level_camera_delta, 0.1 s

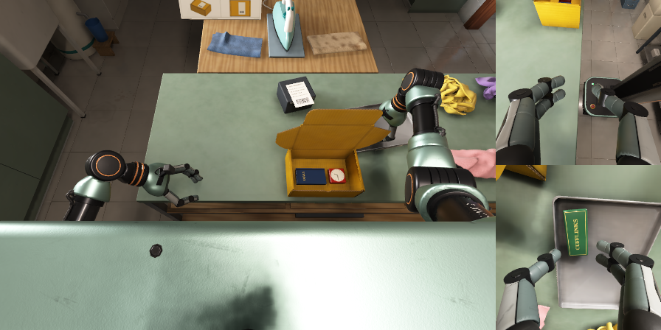R 461 681 436, 0 100 0, -29 0 96, 53, tips 0 -36 146, 12 35 147, -12 35 147. L -158 622 202, 71 70 1, 2 0 -100, 40, tips 0 29 146, 12 -28 147, -12 -28 147. Base. Head 0 66. Camera 1599, 0 91 41, 100 0 0

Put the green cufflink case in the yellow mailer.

R493502499500498499501t500500500i500500500m500500500 L500500500500500500501t500500499i500499500m500499499 B500500500 E501500
